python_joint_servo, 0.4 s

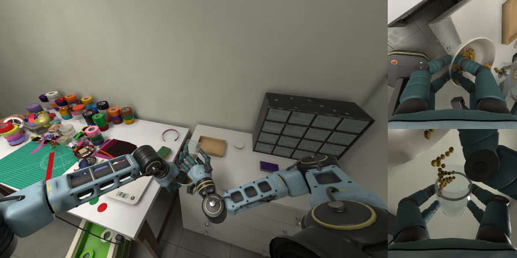R joints 38 60 -87 129 -51 -85 48, 486 -228 200, 98 -18 3, 13 83 53, 51, tips 18 -32 130, 19 35 131, -19 36 131, -19 -31 131. L joints 82 4 -100 80 -98 54 3, 457 -146 107, 10 -39 -91, 23 -89 40, 0, tips 18 8 130, 19 -7 130, -19 -7 131, -19 8 131. Torso joints 731. Camera 129 -43 643, 69 -37 -62, -48 -88 0
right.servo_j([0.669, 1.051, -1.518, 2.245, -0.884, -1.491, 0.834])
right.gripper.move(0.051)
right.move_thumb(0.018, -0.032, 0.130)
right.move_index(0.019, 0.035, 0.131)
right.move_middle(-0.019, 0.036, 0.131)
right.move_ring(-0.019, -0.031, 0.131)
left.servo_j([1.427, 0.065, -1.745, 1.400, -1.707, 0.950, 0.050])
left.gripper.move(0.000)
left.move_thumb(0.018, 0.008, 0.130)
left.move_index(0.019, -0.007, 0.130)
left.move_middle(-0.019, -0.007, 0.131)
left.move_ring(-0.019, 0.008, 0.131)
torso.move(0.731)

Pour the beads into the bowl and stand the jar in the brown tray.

right.servo_j([0.669, 1.037, -1.536, 2.234, -0.959, -1.516, 0.776])
right.gripper.move(0.036)
right.move_thumb(0.018, -0.010, 0.124)
right.move_index(0.019, -0.001, 0.120)
right.move_middle(-0.019, 0.001, 0.120)
right.move_ring(-0.019, 0.003, 0.119)
left.servo_j([1.427, 0.066, -1.745, 1.402, -1.707, 0.949, 0.050])
left.move_thumb(0.019, -0.011, 0.120)
left.move_index(0.017, 0.021, 0.112)
left.move_middle(-0.021, 0.021, 0.113)
left.move_ring(-0.021, -0.021, 0.112)
